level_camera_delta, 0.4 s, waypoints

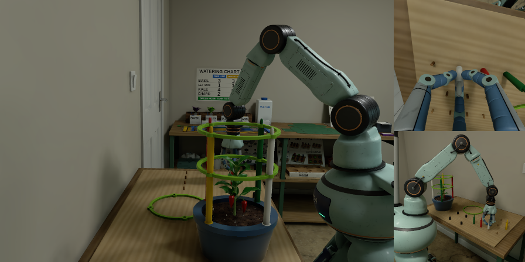R 160 426 1403, 0 100 0, -36 0 -93, 11, tips 0 -14 146, 11 6 146, -11 7 146. Base. Camera 1257, 0 19 98, 100 -2 0

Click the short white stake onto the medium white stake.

R517424472500500500489t500508497i492496496m509494495 B500500500
